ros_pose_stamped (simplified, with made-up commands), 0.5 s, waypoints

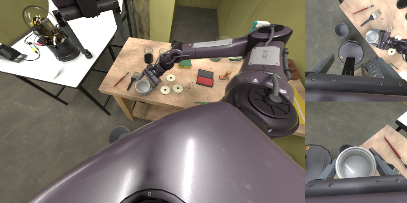R 460 -171 61, 10 74 -67, 97 7 23, 88. L 439 -64 393, 0 0 -100, 0 -100 0, 110. Camera 110 -36 579, 39 -24 -89, -52 -85 0
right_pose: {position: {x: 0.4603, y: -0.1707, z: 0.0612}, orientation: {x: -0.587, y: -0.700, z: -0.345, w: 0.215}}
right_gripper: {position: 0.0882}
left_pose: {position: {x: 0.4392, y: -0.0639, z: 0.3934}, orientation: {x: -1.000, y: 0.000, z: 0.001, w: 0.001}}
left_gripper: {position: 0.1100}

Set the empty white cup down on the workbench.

right_pose: {position: {x: 0.4577, y: -0.1678, z: 0.0359}, orientation: {x: -0.631, y: -0.651, z: -0.324, w: 0.271}}
right_gripper: {position: 0.0785}
left_pose: {position: {x: 0.4388, y: -0.0637, z: 0.3933}, orientation: {x: -1.000, y: 0.000, z: 0.001, w: 0.000}}
